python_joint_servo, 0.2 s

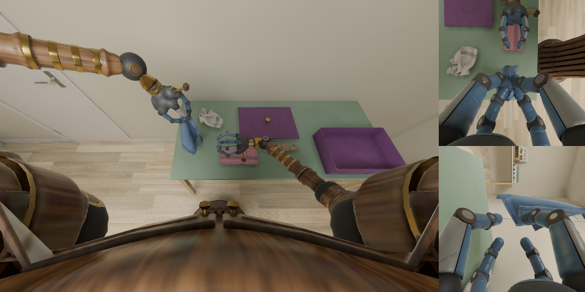R joints 70 35 -110 80 130 -59 -65, 538 -1 968, 0 100 -9, 71 6 70, 56, tips 0 -38 178, 37 0 178, 0 38 178, -38 0 178. L joints 59 109 -110 126 113 -42 97, 548 161 1231, 0 -43 -90, -69 -65 31, 3, tips 0 11 176, 13 0 177, 6 -11 176, -11 0 176. Torso joints 562. Base. Head 0 62. Camera 101 1 1787, 47 0 -89, 0 -100 0
right.servo_j([1.229, 0.603, -1.920, 1.401, 2.271, -1.038, -1.128])
right.gripper.move(0.056)
right.move_thumb(0.000, -0.038, 0.178)
right.move_index(0.037, 0.000, 0.178)
right.move_middle(0.000, 0.038, 0.178)
right.move_ring(-0.038, 0.000, 0.178)
left.servo_j([1.031, 1.906, -1.920, 2.193, 1.964, -0.729, 1.693])
left.gripper.move(0.003)
left.move_thumb(0.000, 0.011, 0.176)
left.move_index(0.013, 0.000, 0.177)
left.move_middle(0.006, -0.011, 0.176)
left.move_ring(-0.011, 0.000, 0.176)
torso.move(0.562)
base.move(0.000, 0.000, 0.000)
head.move(0.000, 1.083)

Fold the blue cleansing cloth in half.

right.servo_j([1.232, 0.595, -1.920, 1.410, 2.268, -1.025, -1.126])
right.gripper.move(0.052)
right.move_thumb(0.000, -0.037, 0.178)
right.move_index(0.035, 0.000, 0.178)
right.move_middle(0.000, 0.036, 0.178)
right.move_ring(-0.036, 0.000, 0.178)
left.servo_j([1.030, 1.917, -1.926, 2.200, 1.962, -0.713, 1.797])
left.gripper.move(0.000)
left.move_thumb(0.000, -0.001, 0.167)
left.move_index(-0.011, 0.000, 0.161)
left.move_middle(0.000, 0.011, 0.161)
left.move_ring(0.011, 0.000, 0.161)
head.move(0.002, 1.083)
